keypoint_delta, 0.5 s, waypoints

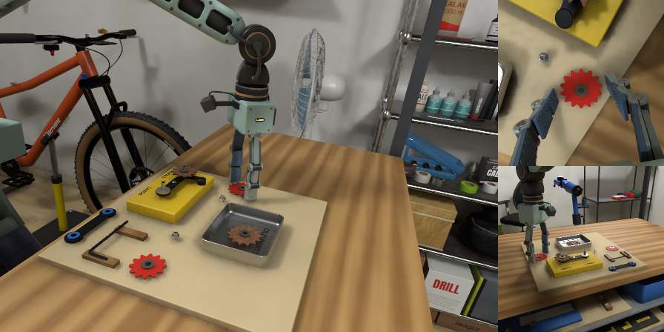R 20 338 671, 0 100 0, -40 0 92, 73. Base. Camera 372, 4 41 91, 100 -10 0

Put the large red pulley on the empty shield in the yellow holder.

R500501500489499526511499474 B500500500
